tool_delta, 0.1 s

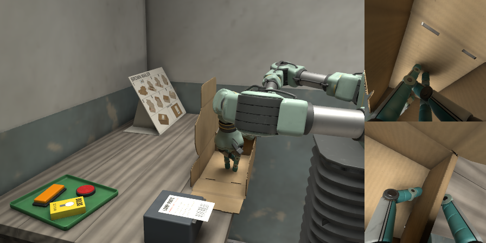R 191 451 1112, -50 85 18, 34 0 94, 3, tips 0 -15 142, 2 4 147, -7 5 143. L 163 441 937, 10 98 20, -74 21 -64, 29, tips 0 -33 130, 12 -12 156, -15 -8 156. Base. Camera 1286, 0 29 96, 100 0 0

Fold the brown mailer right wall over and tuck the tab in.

R494500509501500498499t500503499i492495495m506497497 L499503510499500500497t500500500i498506499m499499500 B500500500
